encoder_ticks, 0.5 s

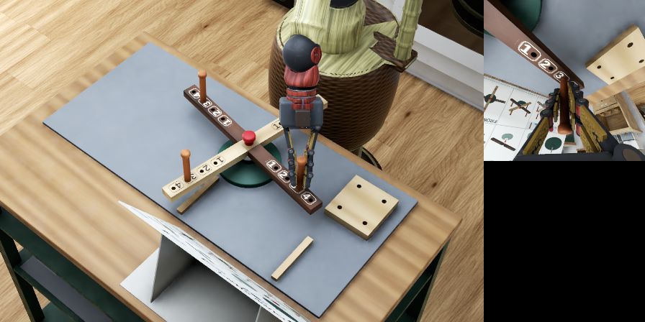R joints -23 -8 38 101 31 19 -45, 567 282 997, 41 36 -84, -66 75 0, 15. Torso joints 148. Camera 1472 869 2346, -49 -41 -77, -64 77 0
1783,1961,2478,3200,2396,2265,1541,15,148

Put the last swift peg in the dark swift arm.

1783,1961,2493,3196,2415,2254,1521,8,148
